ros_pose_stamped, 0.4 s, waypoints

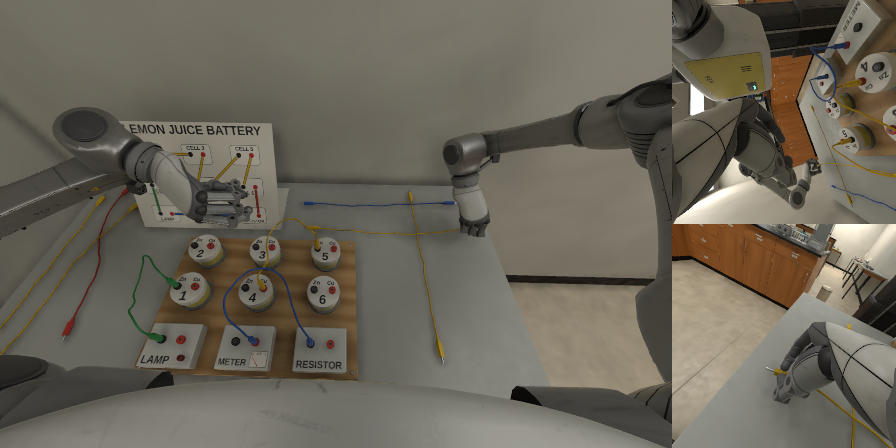R 549 -374 34, 5 -25 -97, -99 -11 -2, 0, tips 18 40 122, 19 62 123, 7 48 72, -11 45 64. L 424 180 271, 41 -76 -50, 88 48 0, 12, tips 16 -31 122, 18 -71 124, 6 -47 80, -11 -43 71. Base. Camera 130 4 615, 59 2 -81, 4 -100 0
right_pose: {position: {x: 0.5495, y: -0.3742, z: 0.0341}, orientation: {x: 0.739, y: -0.662, z: 0.103, w: 0.077}}
right_gripper: {position: 0.0000}
right_thumb: {thumb_x: 0.0180, thumb_y: 0.0401, thumb_z: 0.1219}
right_index: {index_x: 0.0194, index_y: 0.0618, index_z: 0.1231}
right_middle: {middle_x: 0.0070, middle_y: 0.0479, middle_z: 0.0719}
right_ring: {ring_x: -0.0112, ring_y: 0.0453, ring_z: 0.0639}
left_pose: {position: {x: 0.4237, y: 0.1796, z: 0.2715}, orientation: {x: 0.442, y: 0.746, z: -0.254, w: 0.429}}
left_gripper: {position: 0.0122}
left_thumb: {thumb_x: 0.0164, thumb_y: -0.0307, thumb_z: 0.1220}
left_index: {index_x: 0.0180, index_y: -0.0712, index_z: 0.1237}
left_middle: {middle_x: 0.0063, middle_y: -0.0471, middle_z: 0.0804}
left_ring: {ring_x: -0.0109, ring_y: -0.0433, ring_z: 0.0714}
base: {forward: 0.0000, left: 0.0000, turn_left: 0.000}

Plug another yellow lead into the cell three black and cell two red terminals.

right_pose: {position: {x: 0.5302, y: -0.3646, z: 0.0974}, orientation: {x: 0.697, y: -0.715, z: 0.034, w: -0.032}}
right_thumb: {thumb_x: 0.0180, thumb_y: 0.0456, thumb_z: 0.1200}
right_index: {index_x: 0.0197, index_y: 0.0571, index_z: 0.1212}
right_middle: {middle_x: 0.0070, middle_y: 0.0484, middle_z: 0.0693}
right_ring: {ring_x: -0.0112, ring_y: 0.0464, ring_z: 0.0612}
left_pose: {position: {x: 0.4259, y: 0.1641, z: 0.2673}, orientation: {x: 0.447, y: 0.747, z: -0.245, w: 0.427}}
left_gripper: {position: 0.0123}
left_thumb: {thumb_x: 0.0166, thumb_y: -0.0304, thumb_z: 0.1221}
left_index: {index_x: 0.0179, index_y: -0.0712, index_z: 0.1236}
left_middle: {middle_x: 0.0062, middle_y: -0.0471, middle_z: 0.0805}
left_ring: {ring_x: -0.0110, ring_y: -0.0430, ring_z: 0.0710}
base: {forward: 0.0000, left: 0.0001, turn_left: 0.000}
